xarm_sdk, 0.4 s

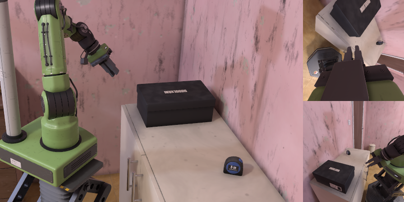R 393 25 1026, 33 -56 -76, 15 -76 63, 12. Camera -986 -923 1799, 77 42 -48, 51 -86 5
arm.set_servo_cartesian([393.4, 25.2, 1026.0, 140.3, -9.4, 19.0])
arm.set_gripper_position(105)

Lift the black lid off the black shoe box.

arm.set_servo_cartesian([418.1, 10.0, 964.1, 122.6, -8.7, 28.7])
